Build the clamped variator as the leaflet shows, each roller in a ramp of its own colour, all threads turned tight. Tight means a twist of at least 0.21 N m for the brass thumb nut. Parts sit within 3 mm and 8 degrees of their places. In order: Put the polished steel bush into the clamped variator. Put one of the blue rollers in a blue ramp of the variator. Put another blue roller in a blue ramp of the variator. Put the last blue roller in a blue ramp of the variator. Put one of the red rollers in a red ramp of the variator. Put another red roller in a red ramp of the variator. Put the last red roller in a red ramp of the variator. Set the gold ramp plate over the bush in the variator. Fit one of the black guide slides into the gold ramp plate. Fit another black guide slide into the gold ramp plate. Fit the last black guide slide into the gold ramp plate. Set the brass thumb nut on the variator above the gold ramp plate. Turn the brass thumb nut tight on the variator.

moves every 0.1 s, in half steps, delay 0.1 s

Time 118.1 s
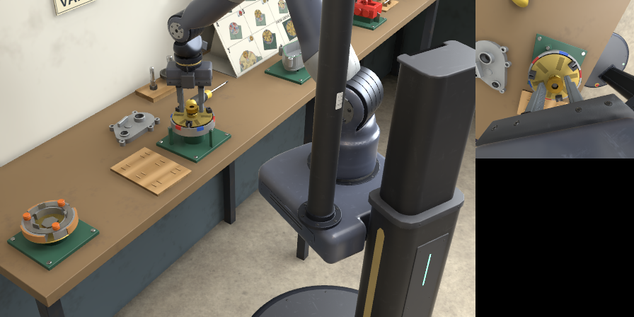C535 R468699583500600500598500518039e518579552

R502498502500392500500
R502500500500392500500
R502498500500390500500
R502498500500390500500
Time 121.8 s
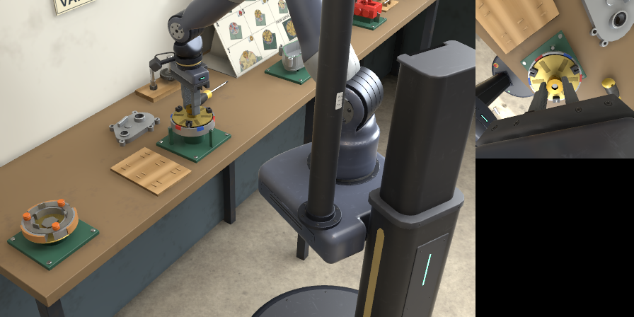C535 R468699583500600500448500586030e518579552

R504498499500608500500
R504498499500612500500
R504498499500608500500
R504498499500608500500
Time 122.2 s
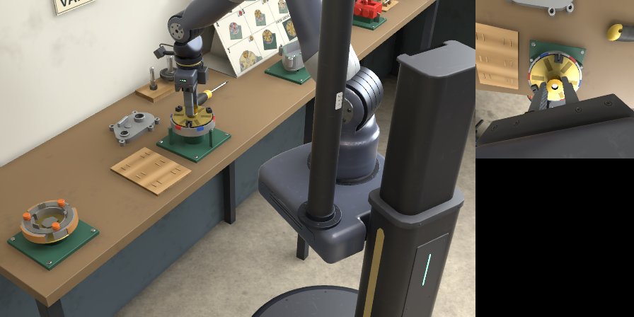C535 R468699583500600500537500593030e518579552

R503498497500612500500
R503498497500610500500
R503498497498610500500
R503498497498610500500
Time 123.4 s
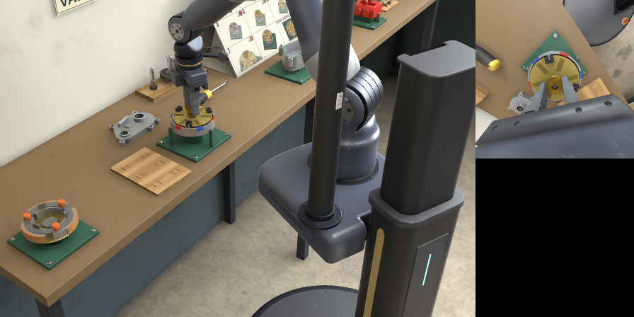C535 R468699583500600500528500404030e518579552

R500498498500600500500
R500498498500562500500
R500498500500524500500
hold
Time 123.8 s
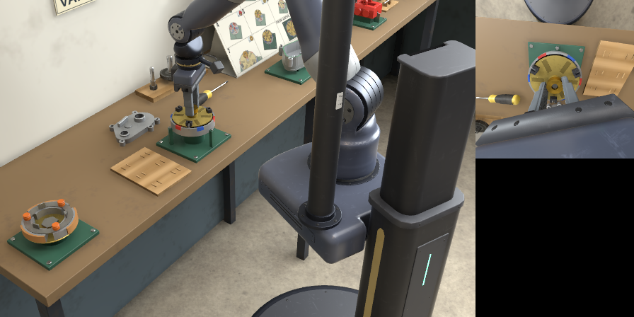C535 R468699583500600500470500404030e518579552

hold
R500498500500500500510
R500498500500500500509
hold
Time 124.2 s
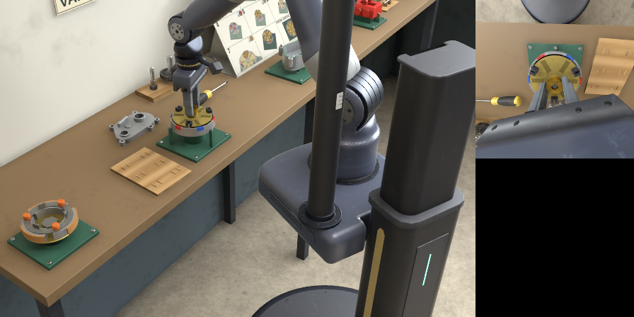C535 R468699583500600500469500405039e518579552

hold
R504500499500492500500
R504500499500454500500
R502498500500412500500
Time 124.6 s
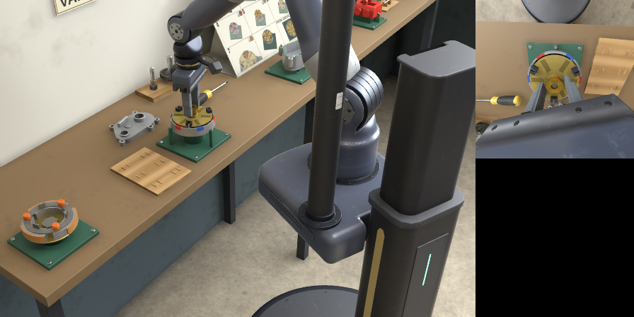C535 R468699583501600500476500403039e518579552

R502498500498394500500
R502498500498392500500
R502500500500388502500
R502498500500388502500
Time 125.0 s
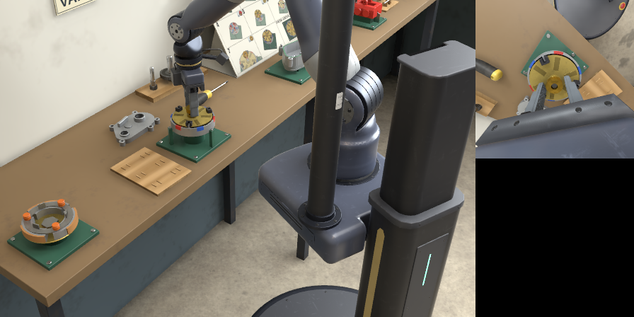C535 R468699583501600499551499414039e518579552

R502498500500390500500
R502498502500392500500
R502500500500390500500
R502500500500392500500
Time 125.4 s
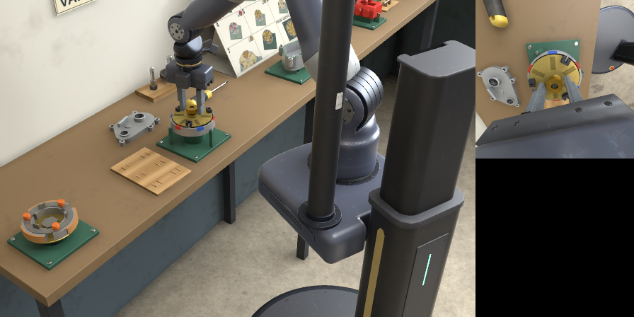C535 R468699583500600500598500480039e518579552

R502498500500390500500
R502498500500390500500
R502498500500392500500
R502500500500392500500
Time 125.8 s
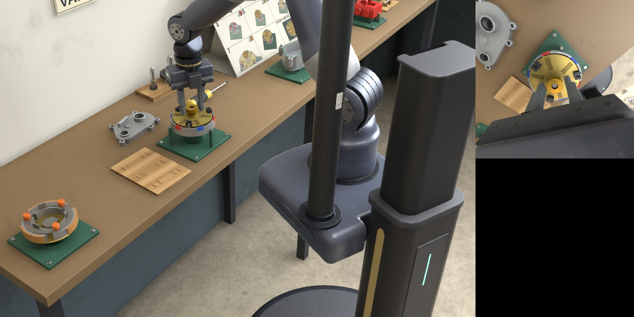C535 R468699583500600500582500558039e518579552

R502500500498390500500
R502498500498390500500
R502498502500392502500
R502498500500392502500
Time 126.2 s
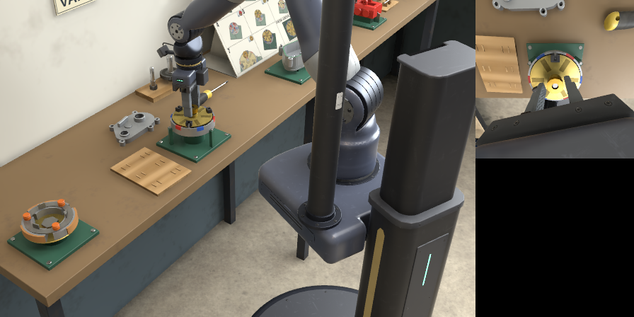C535 R468699583500600499513501599039e518579552

R502498500500390500500
R502498500500390500500
R502500500500390500500
R502500500500392500500
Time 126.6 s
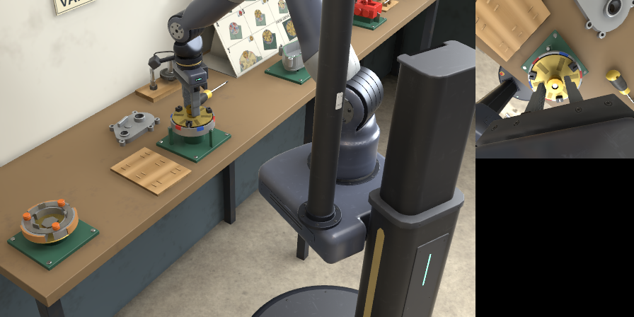C535 R468699583500600499436501577039e518579552

R502498500500390502500
R502498500500390502500
R502498502500392500500
R502500502500392500500
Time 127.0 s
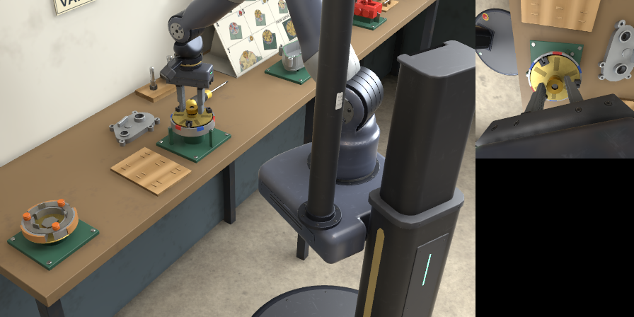C535 R468699583500600499400500506039e518579552

R502500500500388502500
R504500499500398502500
R502498500500436500500
R502498500500478500500
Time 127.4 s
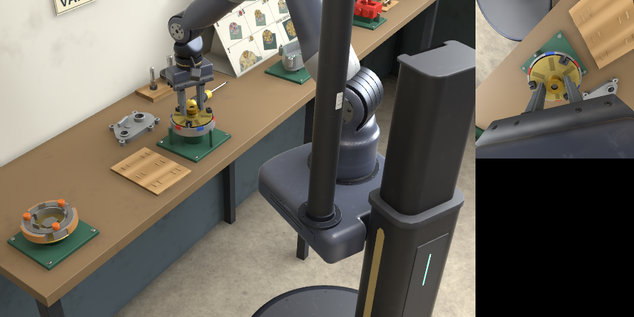C535 R468699583500600499424500436039e518579552

hold
hold
R502498500500500500461
hold
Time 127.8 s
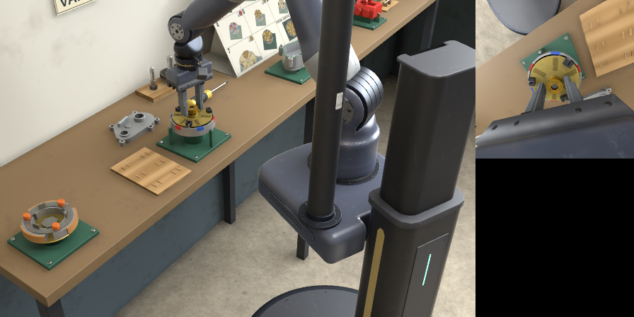C535 R468699583500600499426500432038e518579552

hold
hold
hold
hold
R500498500500546500500
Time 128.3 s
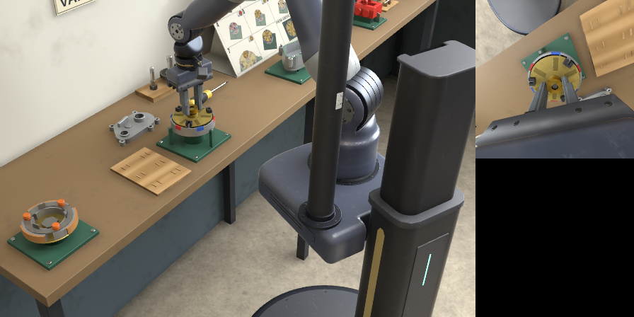C535 R468699583500600499426500432030e518579552

R500498500500592500500
R500498500500608500500
R502498500500608500500
R502498500500610500500
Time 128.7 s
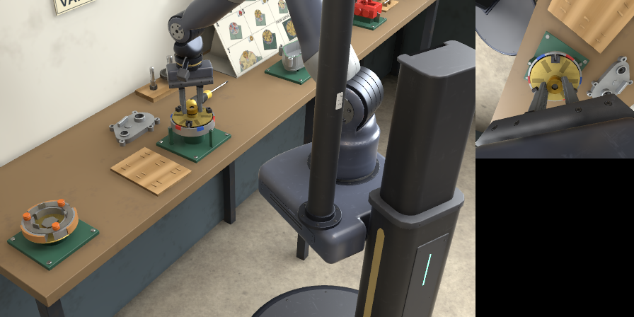C535 R468699583500600499400500500030e518579552

R502498502500610500500
R502498502500610500500
R502498500500608500500
R502498500500610498500
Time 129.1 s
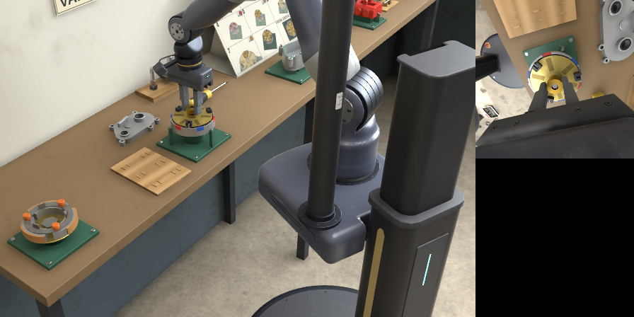C535 R468699583500600500432500573030e518579552

R504498499500610498500
R504498499500610500500
R504498499500610500500
R504498499500610500500
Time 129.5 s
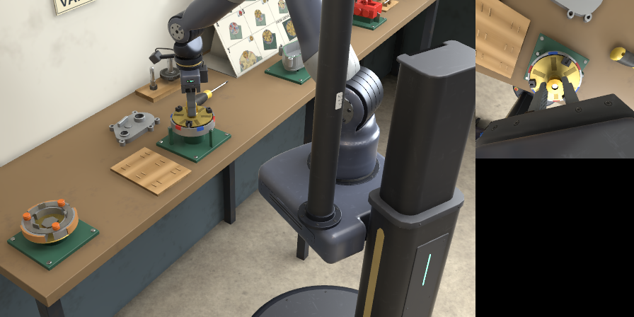C535 R468699583500600500508500600030e518579552

R504498499500610500500
R504498499498608500500
R503498497498610500500
R503498497500610500500
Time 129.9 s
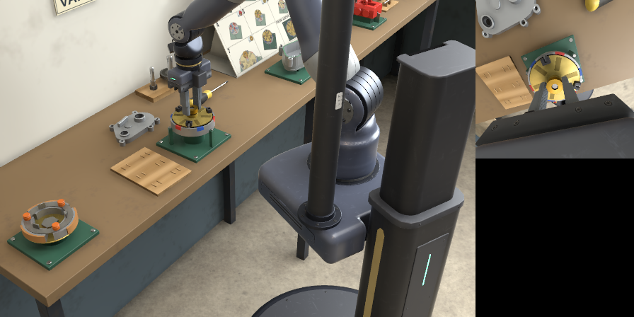C535 R468699584500600500578500562030e518579552

R503498497500610500500
R503498497498610500500
R502498498498610500500
R502498498498610500500
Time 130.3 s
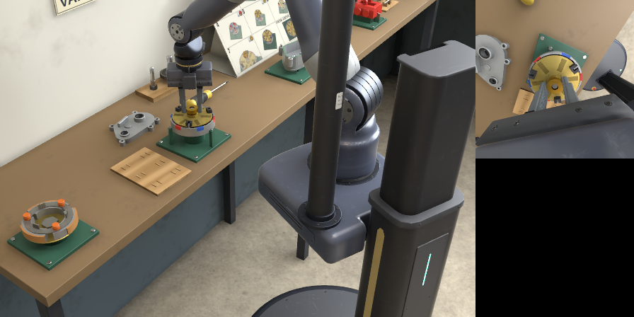C535 R468699584500600500599500485030e518579552

R502498498500612500500
R502500498500610500500
R502498498498610500500
R502498498498610500500
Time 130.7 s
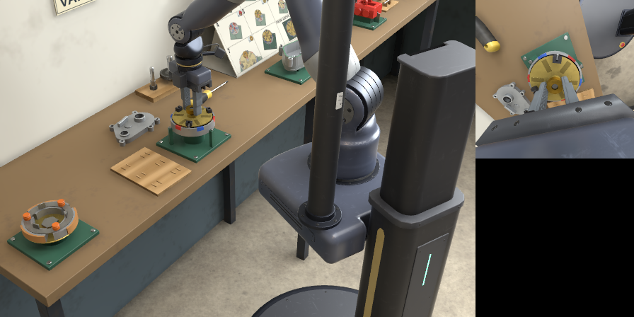C535 R468699584500600500556500417030e518579553

R500498498500608500500
R500498498500612500500
R500498498500604500500
R500498498500566500500
